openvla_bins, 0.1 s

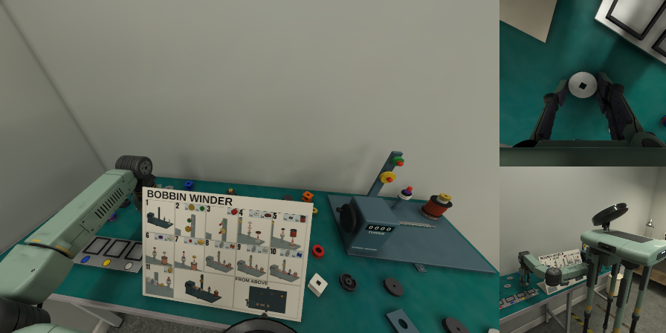R -338 200 635, 0 81 59, -95 19 -26, 48. Base. Camera 553, 0 -81 -58

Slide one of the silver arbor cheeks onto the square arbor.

128 122 124 128 128 128 85 128 128 128
